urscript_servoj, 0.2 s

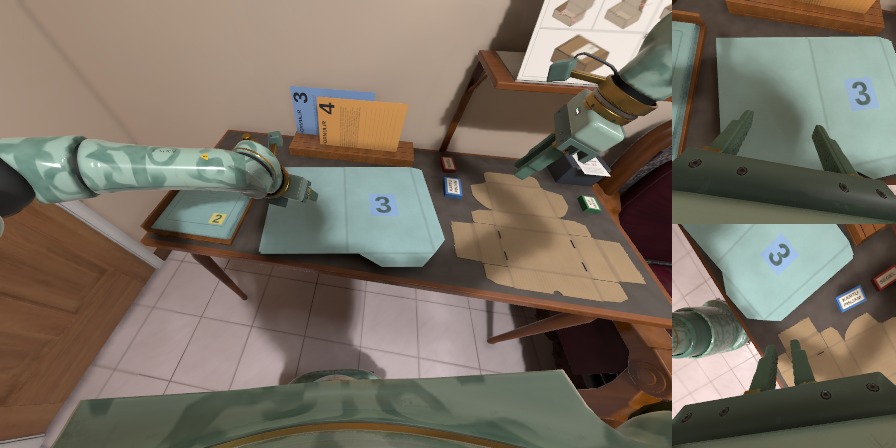R joints 122 75 -106 105 -105 98 -61, 465 -377 290, 14 23 -96, 86 -51 0, 19. L joints 96 32 -105 108 67 -68 -92, 550 72 157, 53 -22 -82, -37 -93 1, 80. Torso joints 307. Base. Head -3 54. Camera 150 -5 573, 58 -3 -81, -5 -100 0
servoj([2.1320, 1.3173, -1.8534, 1.8310, -1.8303, 1.7151, -1.0590]) # right
rq_move(211) # right
servoj([1.6677, 0.5604, -1.8347, 1.8872, 1.1702, -1.1793, -1.6022]) # left
rq_move(71) # left
set_torso([0.307])
set_base([0.000, 0.000, 0.0000])
set_head([-0.0511, 0.9493])

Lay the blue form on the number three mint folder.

servoj([2.1314, 1.3167, -1.8537, 1.8293, -1.8298, 1.7148, -1.0603]) # right
servoj([1.6678, 0.5593, -1.8347, 1.8856, 1.1710, -1.1791, -1.6029]) # left
set_base([0.017, 0.004, 0.0198])
set_head([-0.0537, 0.9471])
